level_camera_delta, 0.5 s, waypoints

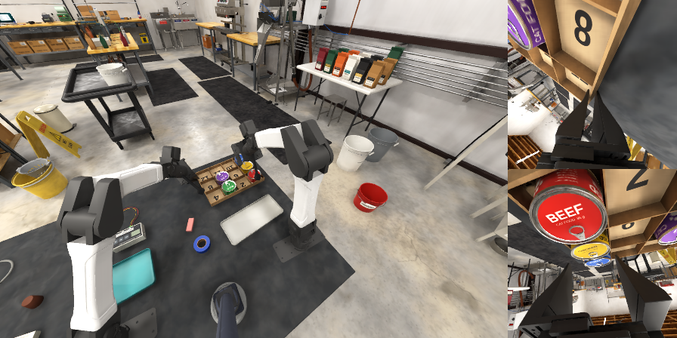R -34 586 619, -30 78 55, -88 0 -48, 75. L -281 629 547, 10 75 66, -73 50 -46, 12. Camera 647, 0 72 70, 100 0 0

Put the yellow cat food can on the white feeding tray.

R500514502500500500500 L500500500500500500499
